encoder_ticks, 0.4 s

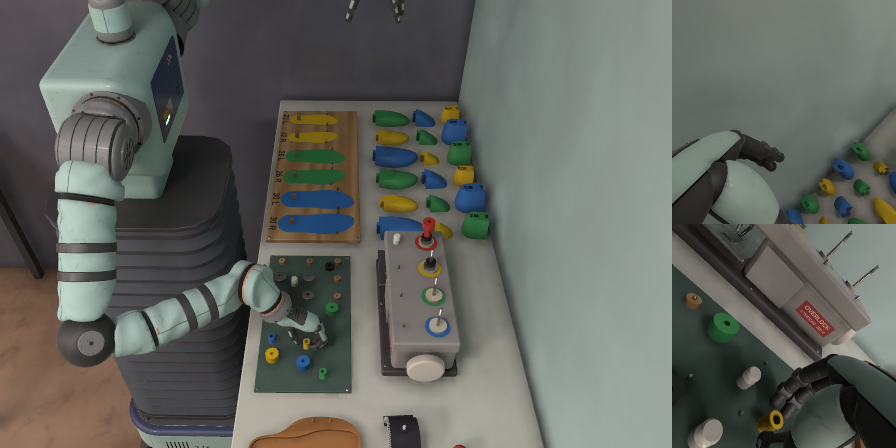R joints -6 48 -27 118 27 -73 75, 342 -305 866, 0 0 -100, 98 -17 0, 20, tips 12 22 104, 20 56 105, 5 54 105. L joints 112 66 -75 106 118 -100 97, 471 143 1347, 0 0 -100, -100 0 0, 81, tips 13 10 103, 18 -89 104, 3 -90 105. Torso joints 380. Base. Camera 411 -997 1873, -1 72 -70, 100 1 0
1974,2589,1744,3395,2360,1218,2904,20,12,22,104,20,56,105,5,54,105,3318,2796,1192,3256,3388,907,3155,81,13,10,103,18,-89,104,3,-90,105,380,0,0,2048

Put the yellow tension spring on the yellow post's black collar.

1974,2588,1744,3393,2358,1220,2904,9,12,27,104,20,48,105,5,47,105,3318,2796,1192,3256,3388,907,3155,81,13,10,103,18,-89,104,3,-90,105,380,0,0,2048
